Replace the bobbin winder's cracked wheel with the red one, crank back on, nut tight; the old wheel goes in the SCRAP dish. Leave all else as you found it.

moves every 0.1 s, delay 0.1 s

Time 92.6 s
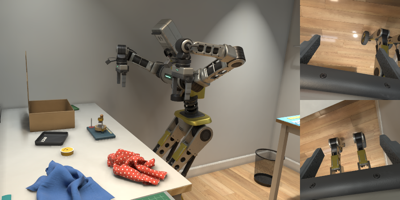C513 R454571653500600500463500593110e453527724 L533558529500600500463500593110e598514559

hold
B500500504
B500500514
B500500528
L501500500 B500500541
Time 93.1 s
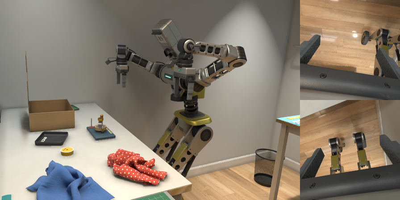C513 R454571650500600500461500592110e452527723 L537558528500600500461500592110e600514560

R500500499 B500500553
L501500500 B500500562
R501500499 B500500569
L501500500 B500500574
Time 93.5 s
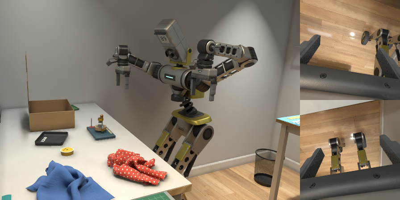C513 R459571634500600500446500584110e445527707 L560558527500600500446500584110e615514568

L501500500 B500500576
B500500574
B500500570
B500500564
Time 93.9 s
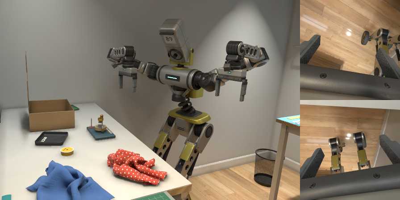C513 R469571613500600500429500570110e439527681 L591558532500600500429500570110e636514584

B500500555
B500500544
R499500500 L499500500 B500500531
B500500517
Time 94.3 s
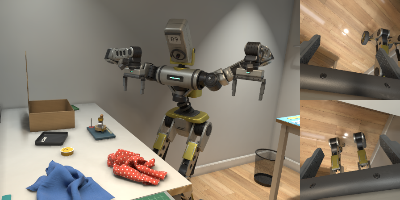C513 R477571602500600500420500560110e439527662 L610558539500600500420500559110e649514599

R499500501 L499500499 B503500509
L498500499 B513500515
L499500499 B528501531
L500501499 B542502548
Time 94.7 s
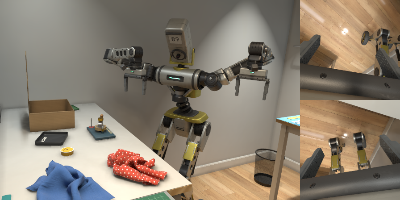C513 R479571595500600499416500555110e438527655 L615558540500600500416500555110e650514602

R500501497 B552503559
B557503565
L501500500 B557503566
B551503560
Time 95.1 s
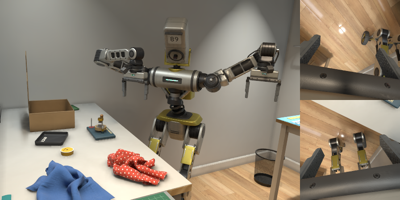C513 R481571567500600500409500541110e431527618 L624558534500600500409500541110e650514601

B542502549
L500500501 B528501533
L499500500 B513501516
R499499503 B504500499
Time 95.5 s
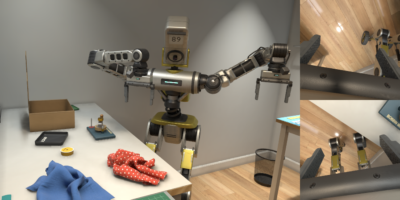C513 R487571541500600500404500527110e430527584 L634558530500600500404500527110e649514600

L500499501 B504500485
R499500500 B509500473
R499501498 L498500498 B516500462
B521499452
